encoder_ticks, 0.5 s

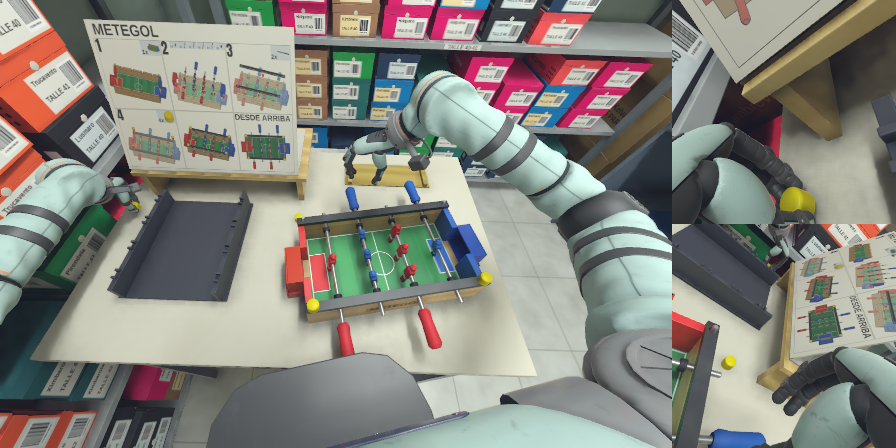R joints 52 55 -31 110 101 -87 23, 494 -157 171, 0 0 -100, 58 82 0, 36, tips 12 15 105, 18 64 105, 3 64 105. L joints 48 48 -32 63 56 -66 54, 645 407 21, 1 0 -100, -95 -31 -1, 16, tips 13 -22 105, 18 -51 106, 3 -51 105. Torso joints 256. Base. Head -12 49. Camera 128 -15 551, 56 -13 -82, -20 -98 2
2636,2675,1692,3297,3198,1060,2314,36,12,15,105,18,64,105,3,64,105,2593,2593,1689,2761,2685,1294,2668,16,13,-22,105,18,-51,106,3,-51,105,256,0,0,2048,1917,2602

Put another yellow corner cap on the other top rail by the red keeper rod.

2636,2676,1692,3297,3198,1061,2314,37,13,15,105,18,64,105,3,64,105,2616,2651,1726,2924,2787,1103,2759,1,13,-29,103,17,-46,105,3,-49,104,256,0,0,2048,1917,2602
